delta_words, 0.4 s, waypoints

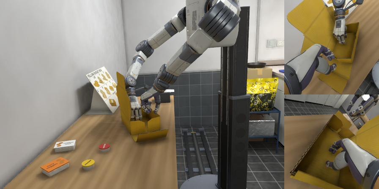R -62 457 1245, -3 100 -1, 27 0 -96, 36, tips 15 21 124, 24 73 125, 6 71 125, -10 40 66, -21 39 59. L 24 349 1066, 4 99 13, 86 3 -52, 18, tips 15 -32 123, 23 -64 125, 6 -64 124, -10 -40 65, -21 -39 59. Base. Camera 1275, -2 24 97, 100 7 0

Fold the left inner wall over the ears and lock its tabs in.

R right 1 down 7 away 2 tipaway 0 close 1t500501500i500501501m500500500r500500500l500500500 L left 5 up 4 near 17 tipnear 6 cw 16 open 8t499505501i500497501m500497501r500500501l500500501 B500500500
